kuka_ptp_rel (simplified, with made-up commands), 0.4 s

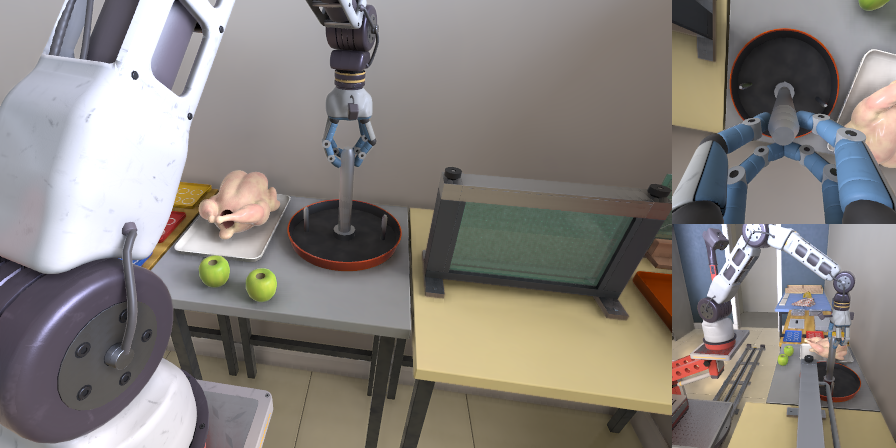R joints 14 35 88 0 57 -118, 873 -153 197, 0 -1 -100, -24 97 -1, 22, tips 18 -19 145, 18 19 145, -18 5 141, -18 -5 140. Torso joints 414. Base. Camera 116 -235 520, 83 11 -55, 15 -99 3

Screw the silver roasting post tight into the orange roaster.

PTP_REL {A1 1.23, A2 -0.06, A3 0.06, A4 -0.24, A5 -0.07, A6 46.40}
GRIP(7.3)
